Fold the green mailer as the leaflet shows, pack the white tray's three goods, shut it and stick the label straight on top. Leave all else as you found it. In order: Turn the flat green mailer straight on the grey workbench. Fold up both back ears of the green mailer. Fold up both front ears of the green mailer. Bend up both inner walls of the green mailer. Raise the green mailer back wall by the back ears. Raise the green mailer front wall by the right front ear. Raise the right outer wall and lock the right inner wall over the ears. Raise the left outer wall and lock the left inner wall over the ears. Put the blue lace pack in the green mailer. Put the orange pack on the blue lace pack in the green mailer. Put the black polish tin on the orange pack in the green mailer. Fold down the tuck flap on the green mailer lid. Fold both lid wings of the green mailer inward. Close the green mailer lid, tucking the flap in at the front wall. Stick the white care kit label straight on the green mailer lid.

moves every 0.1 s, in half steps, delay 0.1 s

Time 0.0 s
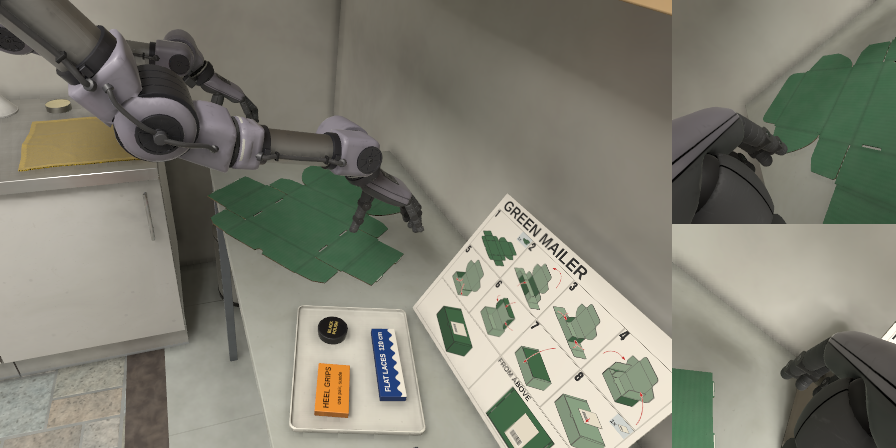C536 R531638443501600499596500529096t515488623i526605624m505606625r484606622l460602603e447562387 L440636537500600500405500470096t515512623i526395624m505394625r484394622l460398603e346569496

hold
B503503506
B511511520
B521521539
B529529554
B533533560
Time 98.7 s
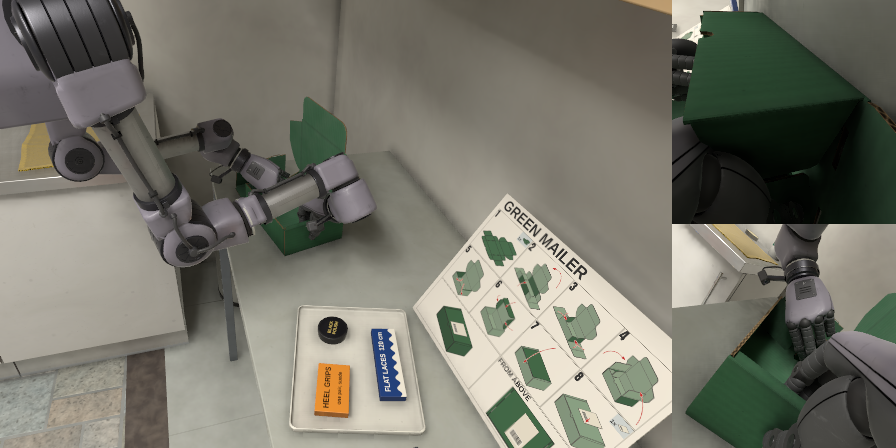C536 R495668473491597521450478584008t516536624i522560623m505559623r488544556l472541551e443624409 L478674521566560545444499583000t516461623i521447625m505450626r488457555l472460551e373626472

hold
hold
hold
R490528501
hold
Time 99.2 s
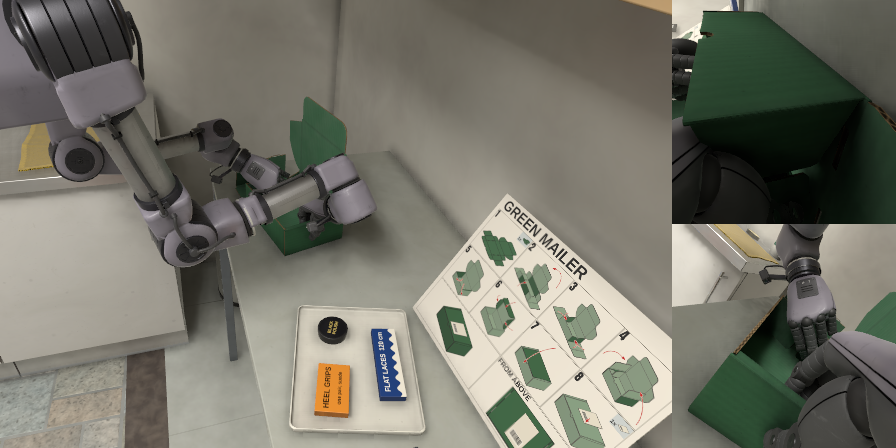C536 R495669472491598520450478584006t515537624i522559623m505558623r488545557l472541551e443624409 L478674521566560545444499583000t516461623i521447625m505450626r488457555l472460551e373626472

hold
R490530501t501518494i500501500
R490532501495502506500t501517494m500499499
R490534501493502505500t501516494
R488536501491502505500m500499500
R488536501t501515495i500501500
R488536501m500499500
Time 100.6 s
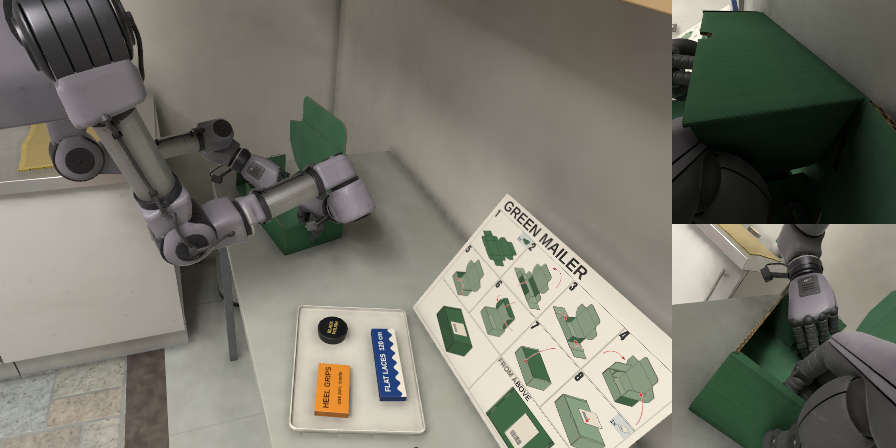C536 R495669473491598520450478584010t515536624i522563624m505560623r488545557l472541551e443624409 L478674521566560545444499583000t516461623i521447625m505450626r488457555l472460551e373626472

Rt501509498i500501501r500498499
Rt501508497i500501500m500501500r500498500l500499501
Ri500501500m500501500
Rt501508498i500501500
Rt501508498r500498501l500500501
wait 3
Rr500499501
hold
Rl500499501
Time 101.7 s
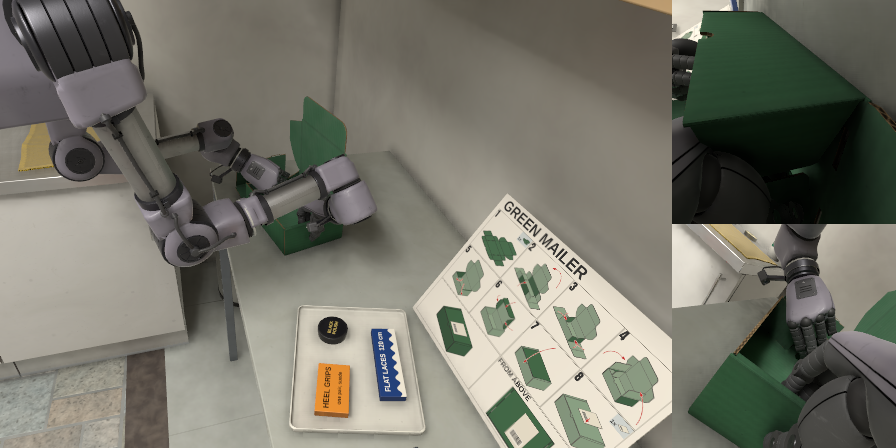C536 R495669473490597521451477584013t515535625i522565625m505562624r488543558l473539553e443624409 L478674521566560545444499583000t516461623i521447625m505450626r488457555l472460551e373626472

hold
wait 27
L498504498495504506500t500488496i499507498m500505498
L498504498493508511500t500497499i500502499m500501499
L498502500491508513500t500501500i500500499m500499500
L496502500491508513500i500500499
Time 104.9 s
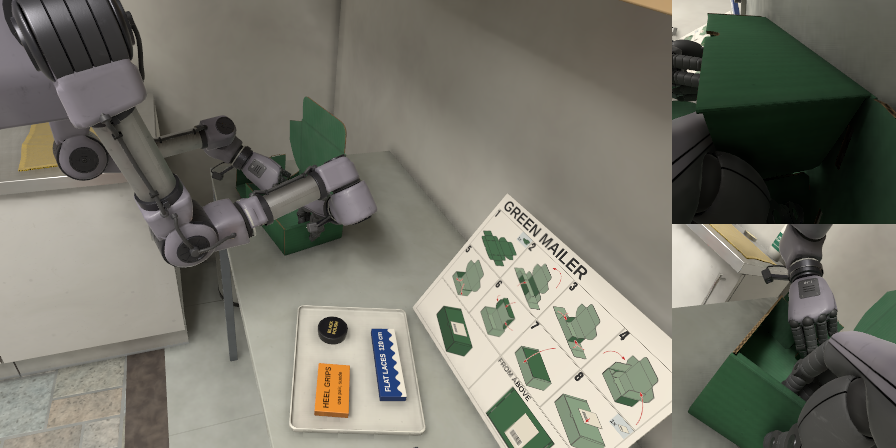C536 R495669473490597521451477584013t515536625i522565625m505562624r488543558l473539553e443624409 L478674521564566540447499585000t516462624i521446625m505449626r488457555l472460551e375626474

Rt501507498 Li500499500m500499500
L498502500498502504500t501500500m500498500
Lt501503500i500497500m500496500
Lt500508500i501492500m500491500r500501502l500501503
Lt499513500i501490500m500487500r500502507l500501504
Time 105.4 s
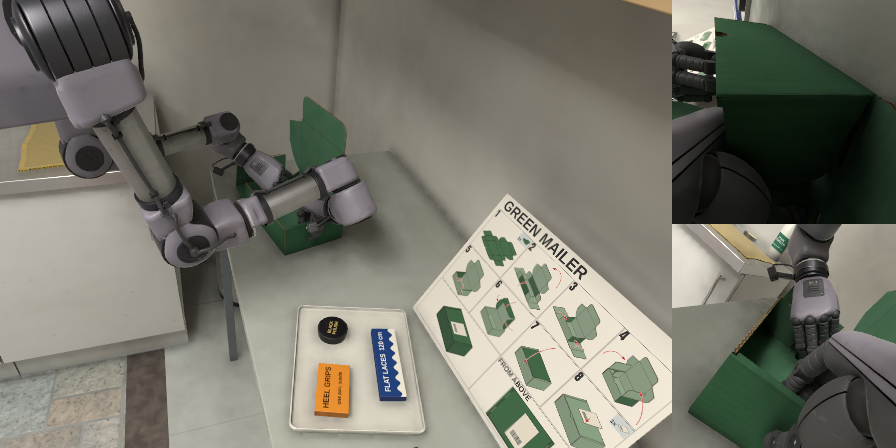C536 R495669473490597521451477584013t515536625i522565625m505562624r488543558l473539553e443624409 L478674521562569537449500586009t516467624i521442625m505444626r488457555l472460551e376626476

Lt499509500l500501504
Lr500502511l500501504
Lr500501509l500501504
Li500499500r500501508l500501504
Lt500498501i500495500m500494500r500500506
